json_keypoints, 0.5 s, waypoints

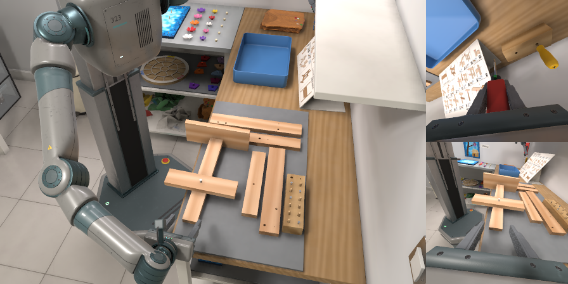R 606 -250 876, -40 75 -52, 88 48 0, 71. L 306 931 1038, 64 0 -77, -6 100 -6, 42. Base. Camera 1085 -629 1818, -49 51 -71, 73 68 -1
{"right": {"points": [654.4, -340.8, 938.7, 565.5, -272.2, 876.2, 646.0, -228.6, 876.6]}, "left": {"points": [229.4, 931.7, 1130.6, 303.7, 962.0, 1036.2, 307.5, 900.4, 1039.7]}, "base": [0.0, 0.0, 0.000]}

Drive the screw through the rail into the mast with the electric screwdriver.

{"right": {"points": [654.5, -340.9, 938.3, 565.6, -272.3, 876.0, 646.1, -228.7, 876.4]}, "left": {"points": [212.2, 775.6, 1123.3, 301.9, 755.7, 1042.0, 278.9, 709.3, 1044.5]}, "base": [0.3, -0.1, 0.000]}
